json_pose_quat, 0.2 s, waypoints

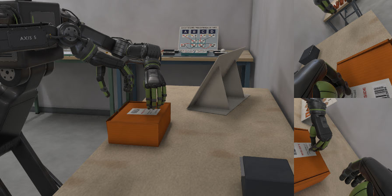R 476 -228 215, 14 11 -98, 78 59 18, 46, tips 15 17 125, 21 77 126, 4 78 126, -13 78 122, -28 80 109. L 533 -30 111, 4 -9 -100, -32 94 -9, 0, tips 15 -59 118, 22 -46 123, 5 -48 124, -13 -51 122, -27 -53 109. Base. Camera 808 -1112 434, -25 93 -25, 97 25 -2
{"right": {"position": [0.476, -0.228, 0.215], "rotation": [0.040, 0.444, 0.892, 0.079], "gripper": 0.046, "thumb": [0.015, 0.017, 0.125], "index": [0.021, 0.077, 0.126], "middle": [0.004, 0.078, 0.126], "ring": [-0.013, 0.078, 0.122], "little": [-0.028, 0.080, 0.109]}, "left": {"position": [0.533, -0.030, 0.111], "rotation": [0.010, -0.165, 0.985, -0.046], "gripper": 0.000, "thumb": [0.015, -0.059, 0.118], "index": [0.022, -0.046, 0.123], "middle": [0.005, -0.048, 0.124], "ring": [-0.013, -0.051, 0.122], "little": [-0.027, -0.053, 0.109]}, "base": [0.000, 0.000, 0.000]}

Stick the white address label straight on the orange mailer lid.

{"right": {"thumb": [0.015, 0.016, 0.125], "little": [-0.028, 0.079, 0.109]}, "left": {"position": [0.533, -0.028, 0.116], "rotation": [0.010, -0.170, 0.984, -0.045], "thumb": [0.019, -0.074, 0.108], "index": [0.019, -0.034, 0.117], "middle": [0.005, -0.042, 0.121], "ring": [-0.013, -0.051, 0.121], "little": [-0.028, -0.054, 0.110]}}
